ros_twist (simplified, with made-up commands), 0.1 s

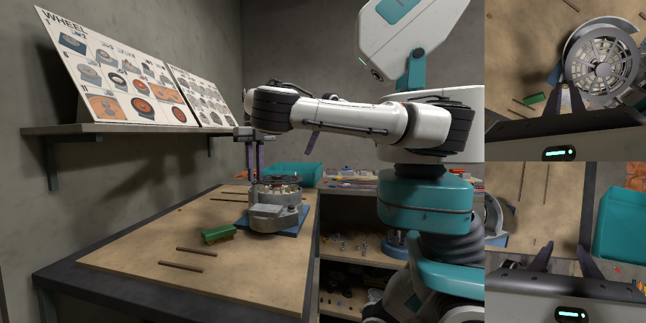R 428 -320 1064, 38 5 -93, 14 -99 0, 60. L 487 145 1015, 0 0 -100, -65 -76 -1, 19. Base. Camera 154 806 1153, 50 -86 -11, -87 -50 -3

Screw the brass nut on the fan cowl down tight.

right_twist: {linear: {x: 0.000, y: 0.000, z: 0.000}, angular: {x: 0.00, y: 0.00, z: 0.00}}
right_gripper: {position: 0.060}
left_twist: {linear: {x: 0.003, y: 0.002, z: 0.017}, angular: {x: 0.00, y: 0.00, z: 2.14}}
left_gripper: {position: 0.019}
cmd_vel: {linear: {x: 0.000, y: 0.000}, angular: {z: 0.00}}
